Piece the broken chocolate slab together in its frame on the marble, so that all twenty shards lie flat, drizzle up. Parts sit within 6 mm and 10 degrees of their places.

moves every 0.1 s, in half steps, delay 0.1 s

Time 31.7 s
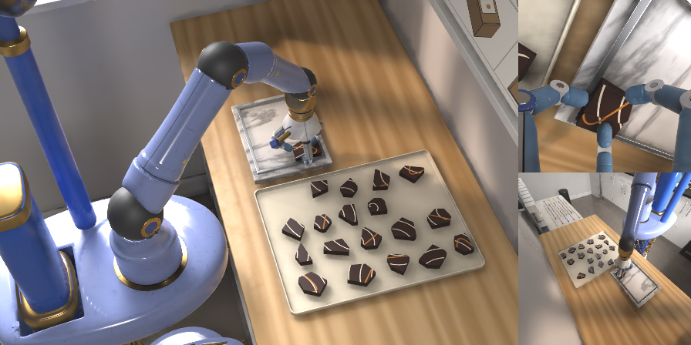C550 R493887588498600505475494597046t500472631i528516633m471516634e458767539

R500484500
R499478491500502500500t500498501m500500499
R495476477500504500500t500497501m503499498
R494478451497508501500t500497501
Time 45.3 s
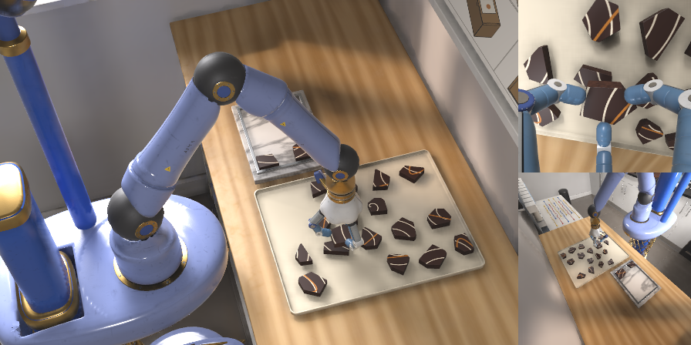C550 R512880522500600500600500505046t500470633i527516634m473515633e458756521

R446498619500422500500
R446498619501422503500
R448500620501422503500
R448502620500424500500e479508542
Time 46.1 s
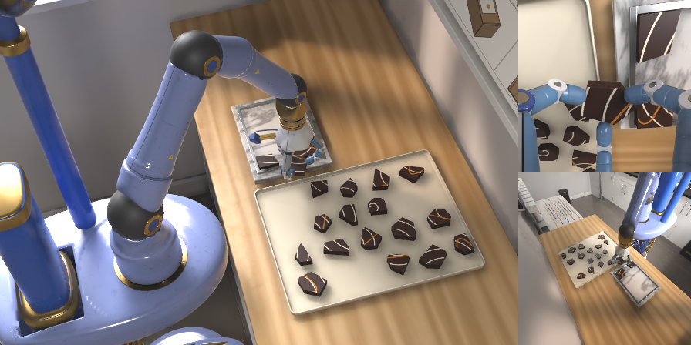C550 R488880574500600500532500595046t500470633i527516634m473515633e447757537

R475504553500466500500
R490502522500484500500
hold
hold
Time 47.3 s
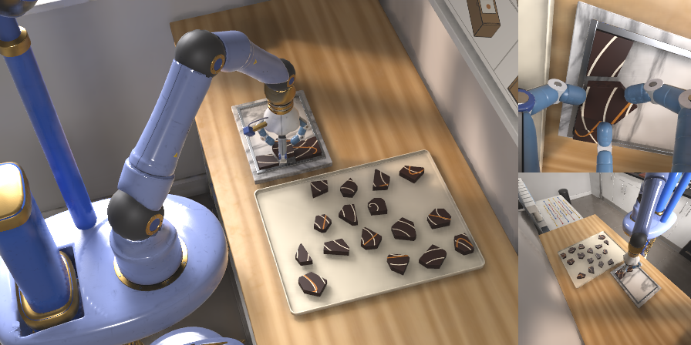C550 R481883588497600500501500600046t500470633i528516634m474515633e448762542

R501516498
R501512498
R501506496
R502500494
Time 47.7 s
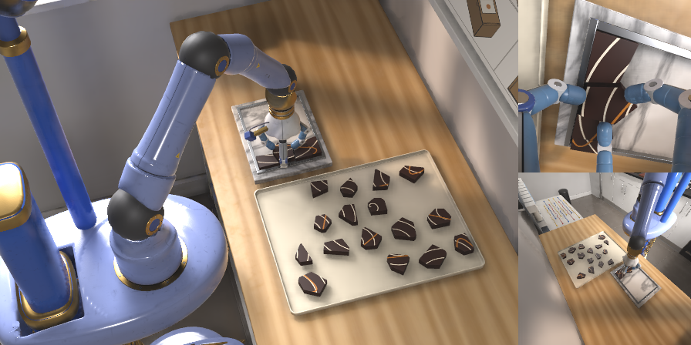C550 R481887587497600500501500600046t500470633i528515634m474515633e450764543

R502500494
hold
hold
R500498500t500504498i492496497m506497498
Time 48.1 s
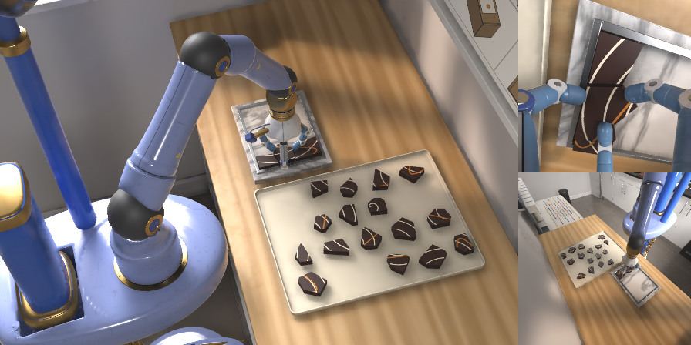C550 R482887587497600501501499600046t500470633i528515634m474515633e450764543

R500494500t500502499i497499499m502499499
R500486500t500499501i500500501m499500500
R501478496i501500502m499501500
R513476487
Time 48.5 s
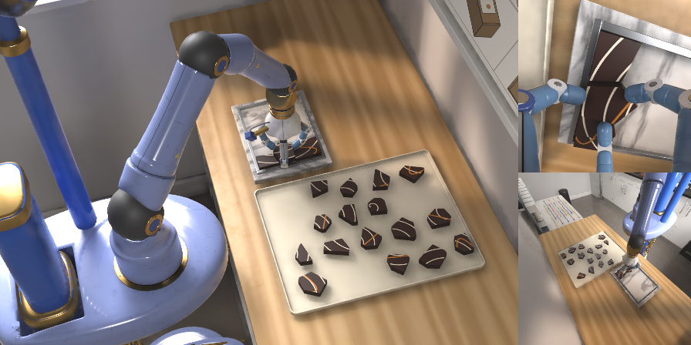C550 R482885587497600501501499600046t500469634i528516634m473515633e450763543

R528478474t500499500i500500499m497502501
R554484449498502499500t500498500i500501499m498501501
R574490426498504499500
R584494417500504500500
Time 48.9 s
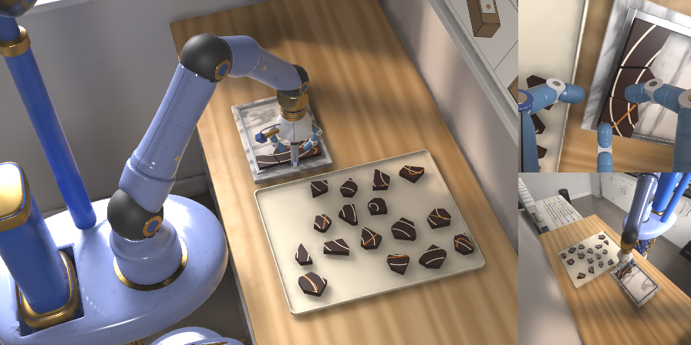C550 R491881578498600500502500600050t500468634i529516635m471517634e451761538

R586496416
R586500417501502498500
R586500417
R584500415498504499500
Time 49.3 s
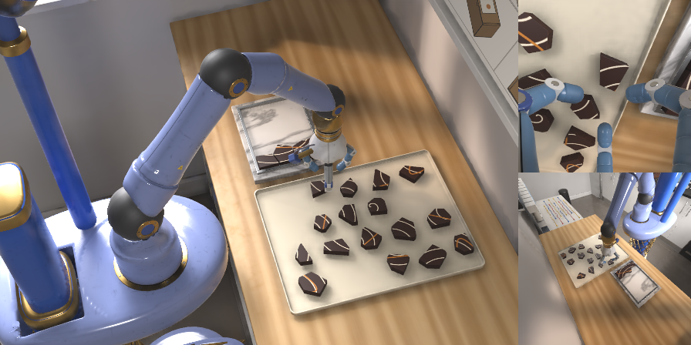C550 R510881560498600501504499600051t500467634i529517635m471517634e461762528

R586500417
R586500417
R586500416501504498500
R586500417
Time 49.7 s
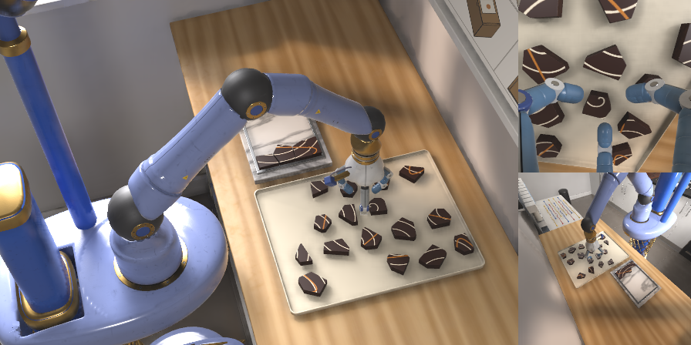C550 R530880542498600500506500600051t500467634i529517635m471517634e470767519

R586500417499502497500e538538469
R586502417499502497500
R585504419501504498500
R586508417
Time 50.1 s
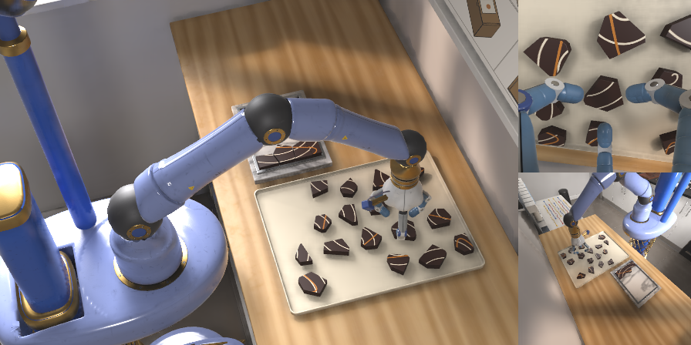C550 R549881524498600500508500600051t500467634i529517635m471517634e480776511

R582510421499502497500
R561512441
R538510464499502497500
R518506485
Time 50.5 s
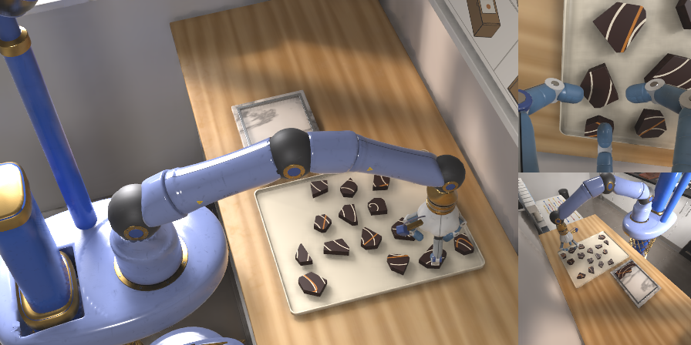C550 R565883509498600500510500600051t500467634i529517635m471517634e489791503

hold
R500500500501500498500
hold
R499502502t500498502i502501502m498501502
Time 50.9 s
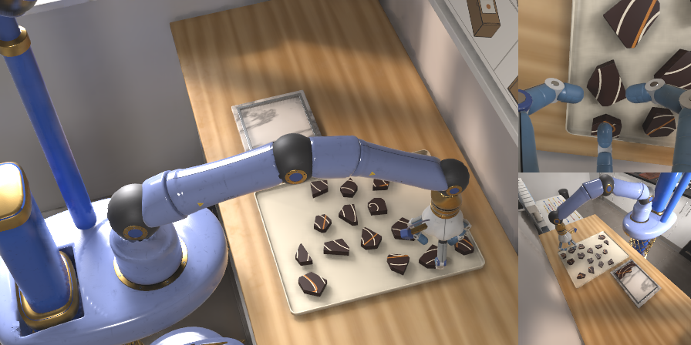C550 R566884508499600500510500599051t500467634i529517635m471517634e490794502

R499514502501500498500
R498526499
R498528499501502498500
R500524500
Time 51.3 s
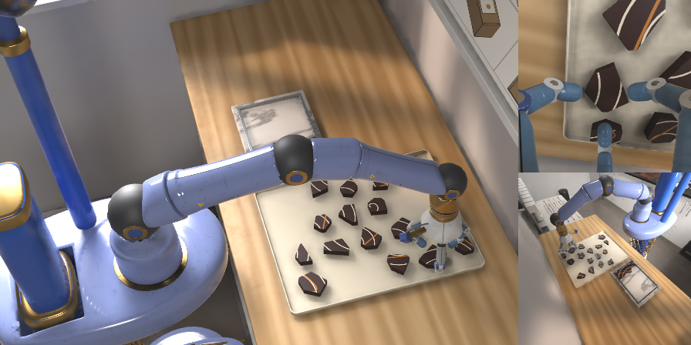C550 R566887508500600501510499599054t500465636i531518636m469518636e490795502

R500518500
R500512500
R500506500
hold
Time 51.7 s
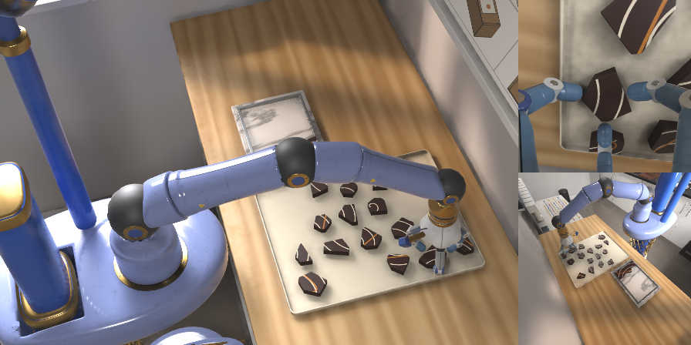C550 R566891508500600501511499599054t500465636i531518636m469518636e491797502

hold
Rt500503498i497499497m503498497
Rt500506496i496498496m505497496
Ri496498497
Ri496498499m504498499
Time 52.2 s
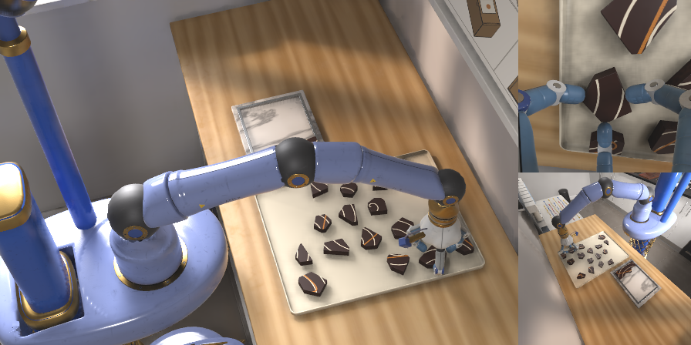C550 R566891508501600501511499599047t500470633i528516633m473516633e491797502

Rt500500499i497498500m504498500
Ri500500499m501499500
Rt500501501
Rt500499501i497498498m503498498
Rt500501500i494496498m505497498
hold
Rt500504498i492496498m507497498
R498494499i491496497m508497497
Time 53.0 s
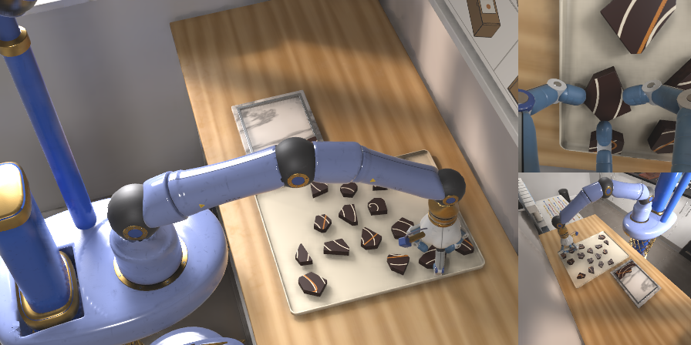C550 R566891508501600501511499599043t500470633i526514633m475514632e491797502

R498484499t500505498m508496497
R500470500t500506497i490495495m509495496
R499462502i490494495
R489464513500508500500t500507497i489493495m510494495
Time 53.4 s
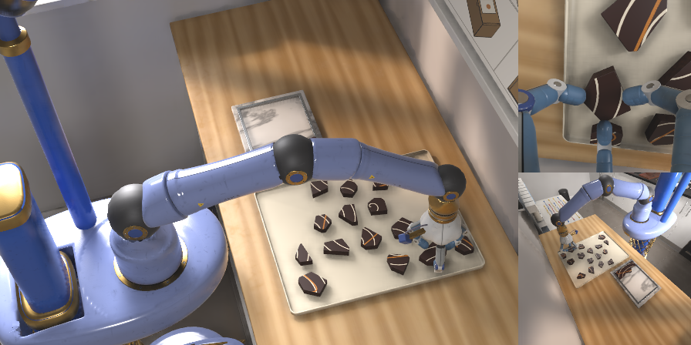C550 R566887508501600501511499599043t500470633i525515633m476514633e490794502

R476468532500520500500
R455476563500540500500
R437482590500556500500
R427486602499564502500
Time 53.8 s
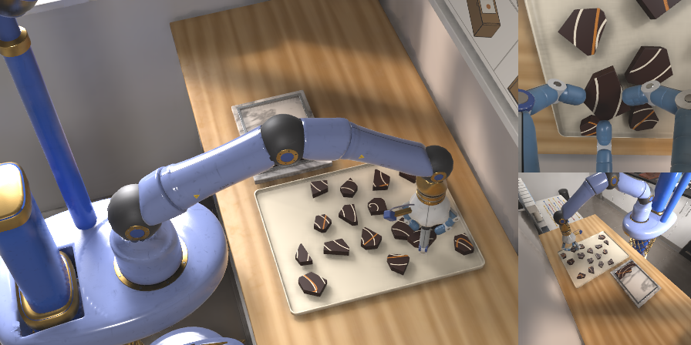C550 R558881518501600501533499594042t500469633i525515634m475514633e486785506

R425492601499566502500
R427496602502564501500
R427498602502564501500
R427498602499566502500t500507496i489493493e451482574
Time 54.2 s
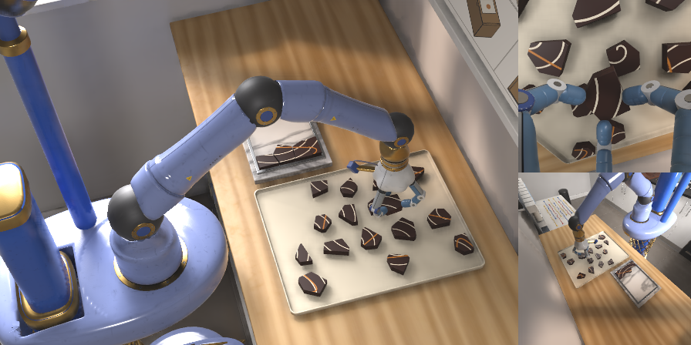C550 R542879541501600501574498567042t500469633i525515634m475514633e475774521

R427498602499566502500e449488575
R427498602502564501500
R427500600502564501500
R429500600499564502500
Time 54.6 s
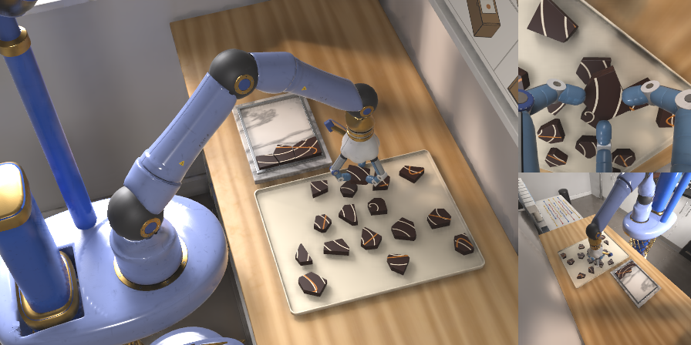C550 R525879563501600500597499524043t500469633i525515633m475513633e464770536

R427500602499566502500
R427500602500566500500
R427500602500564500500
R427502602500564500500t500508496i490492493
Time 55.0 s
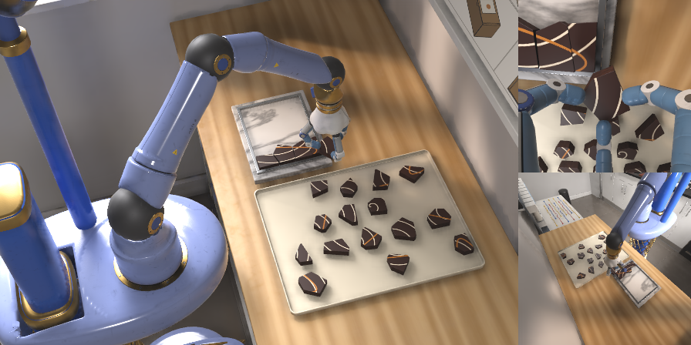C550 R508879585500600499597500474043t500469633i525514633m475513633e451771550

R431504597501562498500
R447504573502546501500
R468504544502528501500
R487502519500514500500
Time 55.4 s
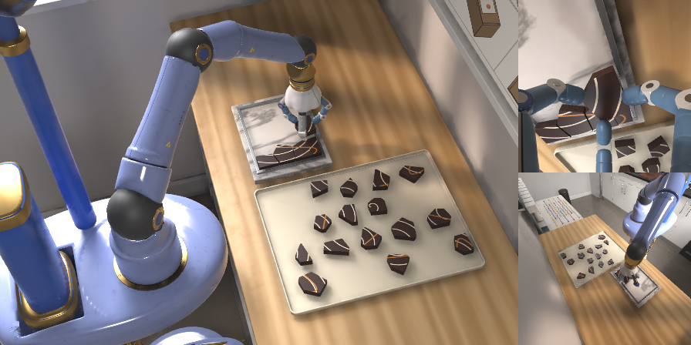C550 R495880603500600499579500439043t500469633i525514633m476513633e440775560

hold
hold
hold
hold
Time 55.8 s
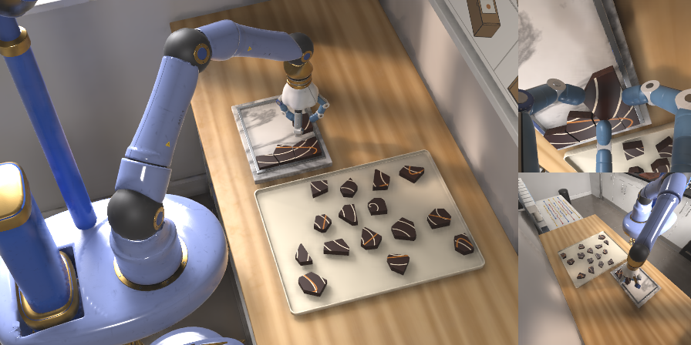C550 R494881604500600499577499436043t500469633i525514633m476513633e439776561

R501508498503500499500
R501516496505500498500
R499518497
R498518499
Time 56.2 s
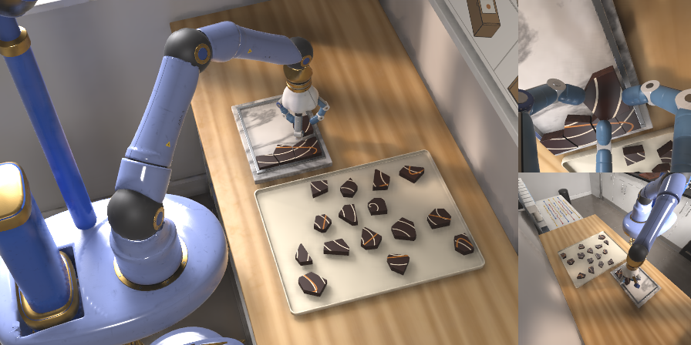C550 R494883604501600501577500436043t500469633i525514633m476513633e439776561

R500520500
R501518498
R503512497
R505506498i490491493
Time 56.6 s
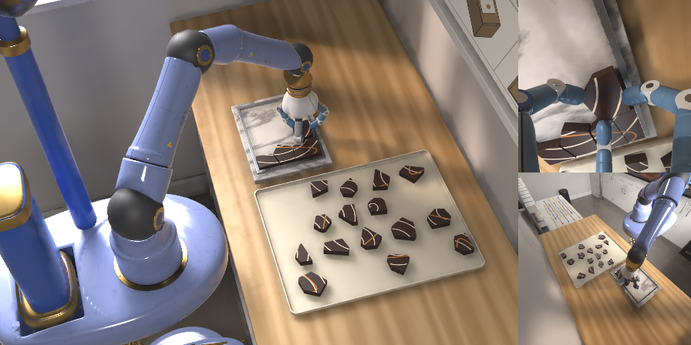C550 R494887604501600501577500436043t500469633i525514633m476513633e440778562

R505502498
R505500498
R503500497t500508496m509494496
hold
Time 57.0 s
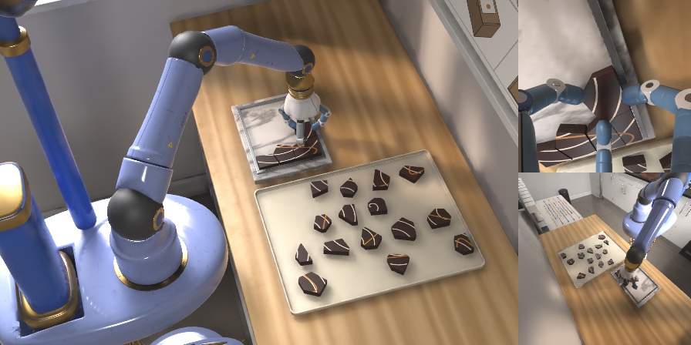C550 R495888604501600501577500436043t500469633i525514633m476513633e441779562

hold
R500498500t500506497i492494495m507496497
R500496500t500502499i497498499m502499499
R500486500t500500501i501500500m499500500
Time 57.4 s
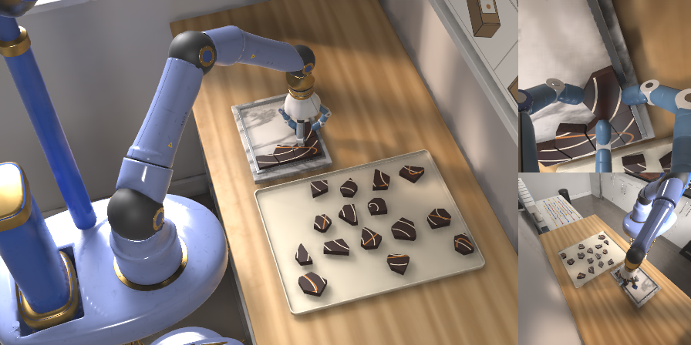C550 R495888603501600501577500436043t500468633i525513633m476512633e441779562

R501476496t500499501i501501500m499501500
R510474484500490500500t500498503i502501500m498502500e496486492
R522478467498476499500t500499501i504503501m495503501e508482484
R545482437498454499500i503502501m496503501e533476465
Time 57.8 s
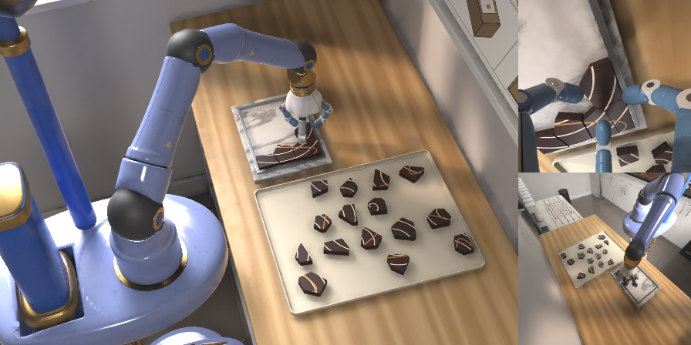C550 R496883601501600501580500440046t500467635i527514633m474514633e440776561

R566484408498434499500t500501499e552474448
R572492396499424502500i500501500m500501500e560478442
R572496396497424501500t500500499e561486441
R573498398498424499500e561492439
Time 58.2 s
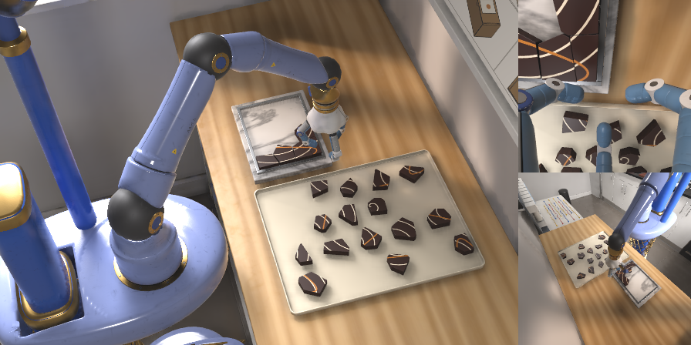C550 R511880582501600501599499486050t500468634i529516634m471516634e450771551

R573500398498422499500
R574500396497422501500
R572500396499424502500
R571502398500424500500
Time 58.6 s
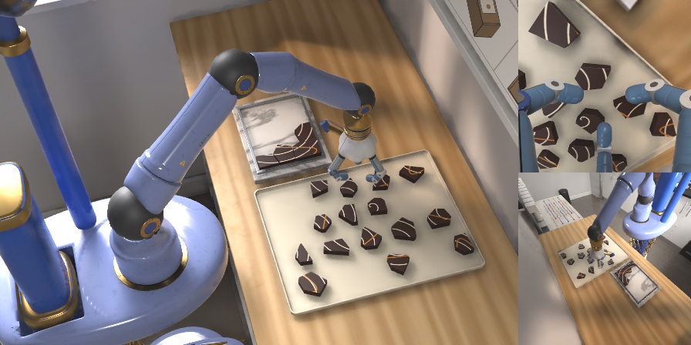C550 R528880559501600500590499544050t500467634i528516634m471516634e464770537

R571504398498424499500
R573508398498424499500
R569510403500426500500
R551512427500444500500
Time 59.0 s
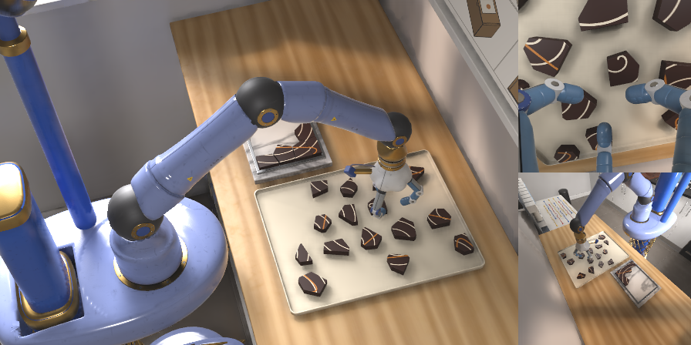C550 R544882537500600500551500586050t500467634i528516634m471516634e476774521

R530510455498466499500
R515506480499484497500
hold
hold
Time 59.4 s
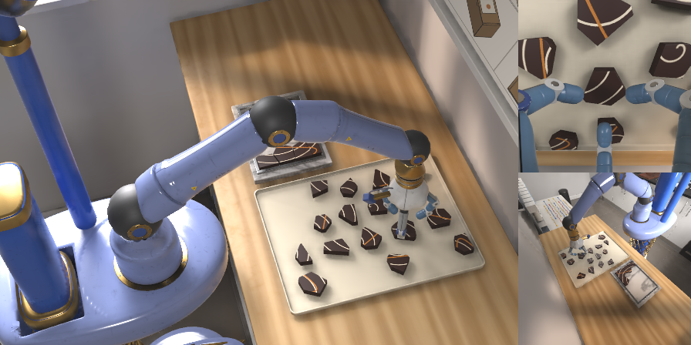C550 R551883528500600500530500595050t500467634i528516634m471516634e482779513

hold
hold
R500514500499502502500t500499501i501501501m499501501
R498528499501502503500
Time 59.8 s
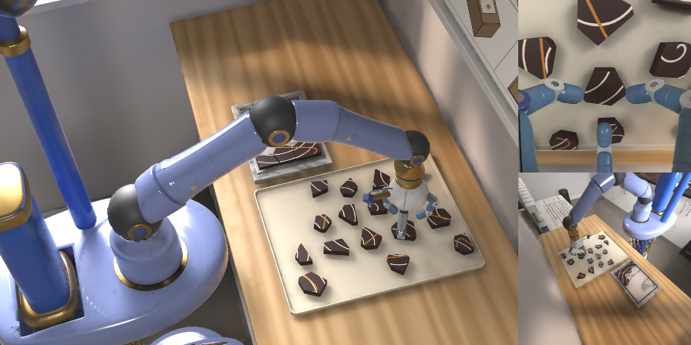C550 R550884528501600500531500595050t500467634i528516634m471516634e481779513

R498532499t500499501
R500526500
R499518502
R500514500
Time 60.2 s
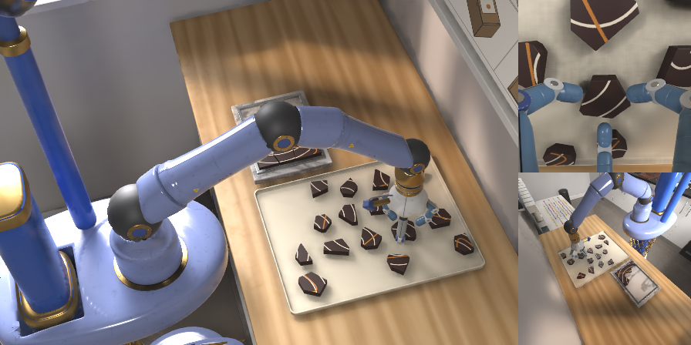C550 R550890529499600501531499595052t500466635i529517635m471517635e484783513

hold
hold
hold
Rt500506498i496497498m504498498
hold
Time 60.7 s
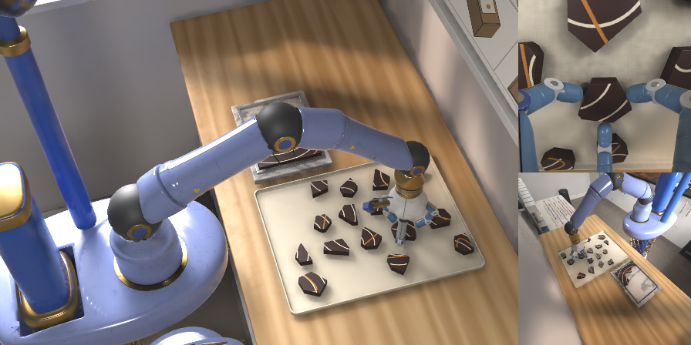C550 R550891528500600501531499595052t500466635i529517635m471517635e484784513

Rm504498498
Rt500501499i497498499
Rt500496501i498499499m502499499
Rt500499500i495497497m505497497
R500496500
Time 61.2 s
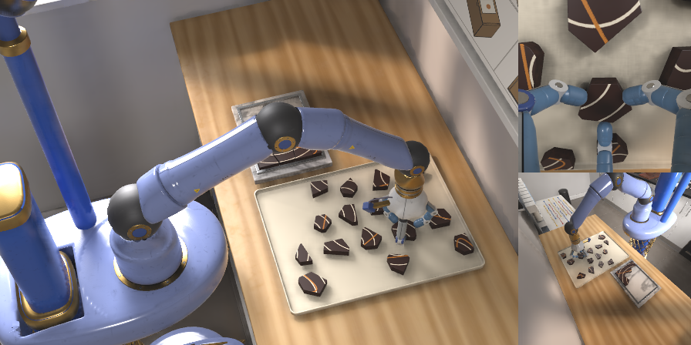C550 R550891529500600501531499595043t500470633i525514633m474515633e484784513

R500490500t500502499i495497498m505497498
R500478500t500503499i495498498m505497498
R500466500t500504498i494497498m506497498
R491462507500506500500i493497497m507497497
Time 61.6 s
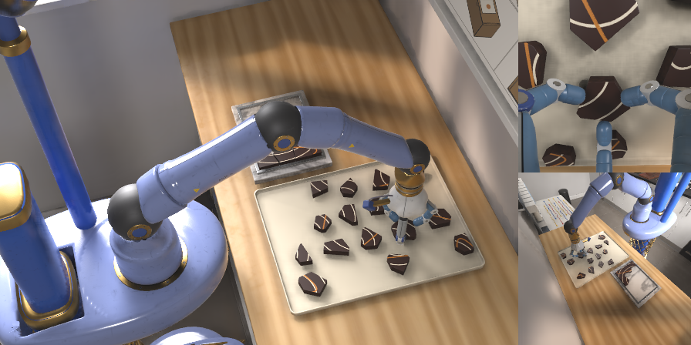C550 R550889529500600501531499595042t500469633i524513632m476513632e483783513

R480466521500516500500t500505498m508496497
R458474547500534500500i492496496m508496496
R433480576500554500500t500506498i491495496m509496496
R417484594500568500500t500506497e443458573
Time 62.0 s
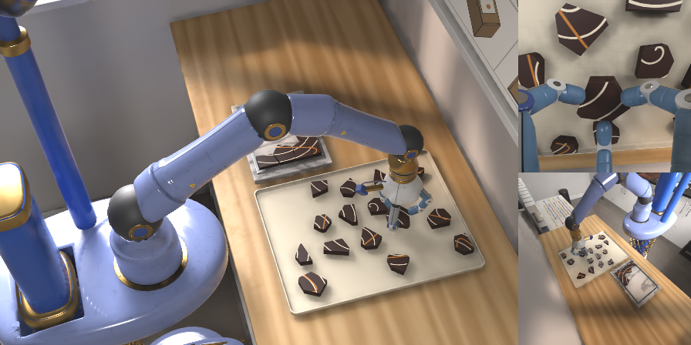C550 R545882534500600501544499590042t500469633i524513632m476513632e478776516

R411490598499574502500
R413494599499574502500
R414498597500572500500
R413498599500572500500
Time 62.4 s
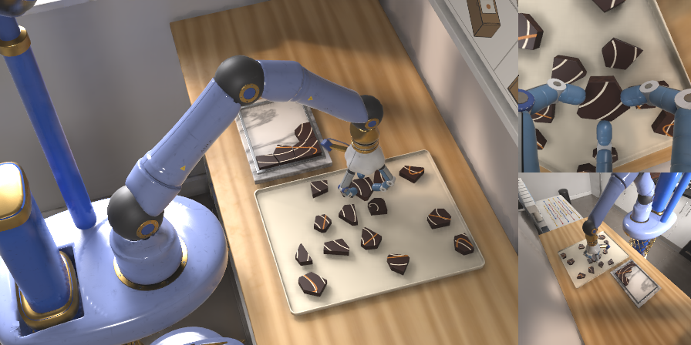C550 R526880555500600501584499554042t500469633i524513632m476514632e465768532

R413498599501574503500
R413500599501574503500
R411502598500574500500
R411502598500572500500
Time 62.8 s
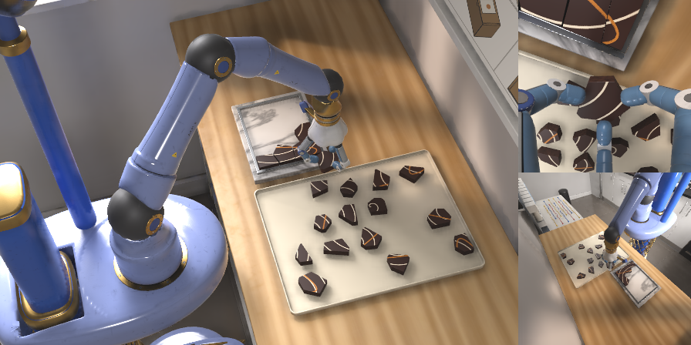C550 R506880576500600501600500501042t500469633i524513632m476514632e451766545

R413502599502572501500
R427504583502562501500
R449504556502542501500
R473502529502524501500
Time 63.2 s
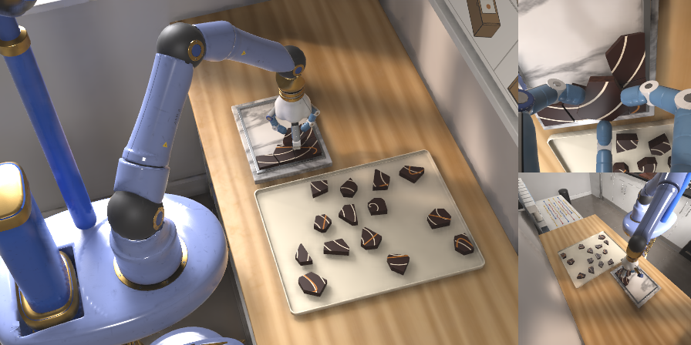C550 R487880597500600500587500451042t500469633i524513632m476514632e436768556

R490500511
hold
hold
hold
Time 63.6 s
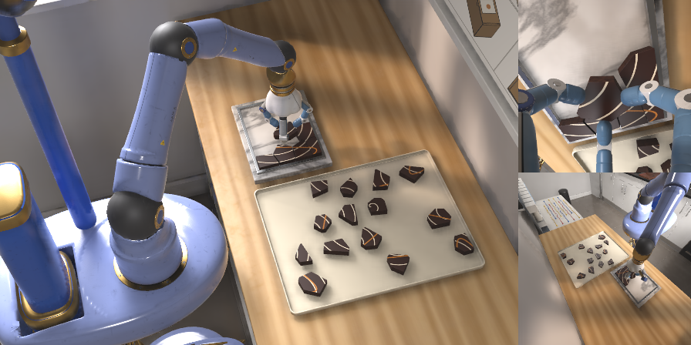C550 R484881600500600501581500442042t500469633i524513632m476514632e433769558

hold
R503508497502502501500
R506514496502504501500
R506518496502502501500
R503518499
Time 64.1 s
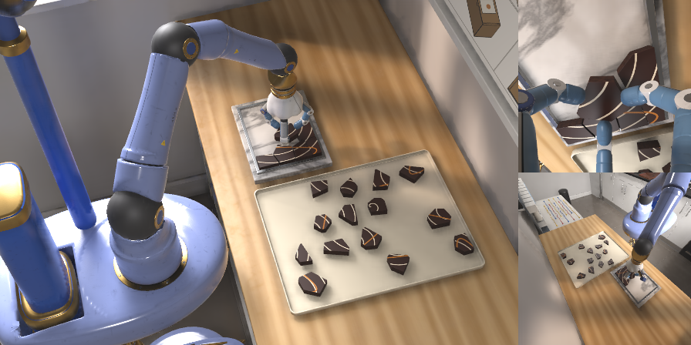C550 R484883600500600502580501441042t500469633i524513632m476514632e434770558

R500520500
R500518500
R503510499
R505504498
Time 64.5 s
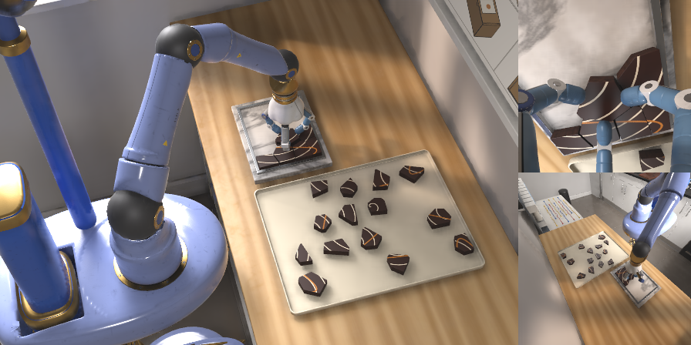C550 R484887600500600502580502441042t500469633i524513632m476514632e436772559

R506502496
R504500495
hold
Ri490495494m509495495
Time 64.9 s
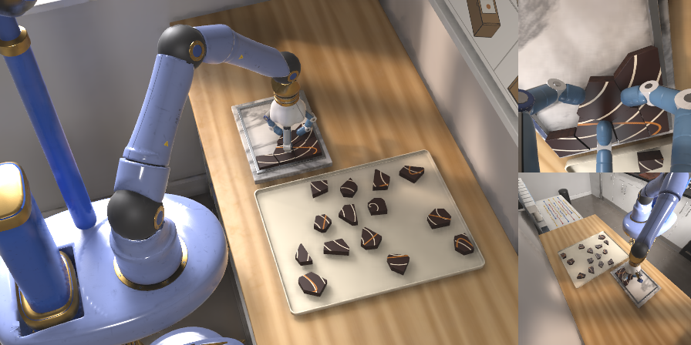C550 R486888599500600502581502441042t500469633i524513632m476514632e437772559

hold
hold
R500498500t500503499i495497498m505498498
R500494500t500501500i500500501m501500500
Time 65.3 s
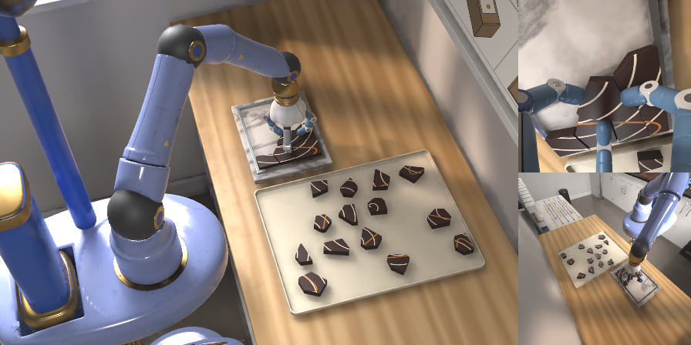C550 R486888599500600502581502441042t500469633i524513632m476513632e437772559

R500486500t500499501i501501500m499501500
R501478496500502500500t500498503i502501500m498501500
R502476482500506500500t500498502i502501500
R504476459500512500500t500499500i503502501m497502501
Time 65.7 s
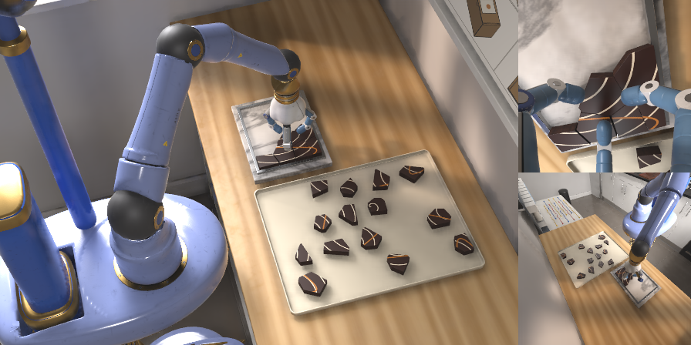C550 R486885599500600503580502440043t500468635i525514632m475514632e436771558

R506480422499524502500t500501498
R508486391497536501500e495462465
R508492378497540501500t500500499i501501500e498464463
R507498375497540501500
